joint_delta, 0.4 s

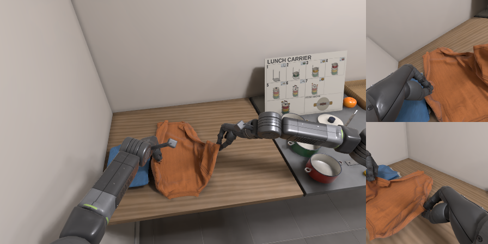R joints 87 28 -79 90 60 -56 72, 600 5 118, -3 47 -88, 100 6 0, 0, tips 14 39 125, 22 47 125, 7 48 126, -10 43 56, -22 42 51. L joints 115 48 -117 85 93 -40 31, 629 245 122, 1 -17 -99, -98 18 -4, 0, tips 14 -41 125, 22 -45 124, 7 -53 126, -10 -43 56, -22 -42 51. Torso joints 221. Base. Camera 137 284 764, 69 -20 -69, -32 -95 -4

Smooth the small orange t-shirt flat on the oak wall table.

R501500501501500499500500t503525490i498490496m497490494r500500500l500500500 L499467491525498522540500t503477491i498506498m498511494r500500500l501501501
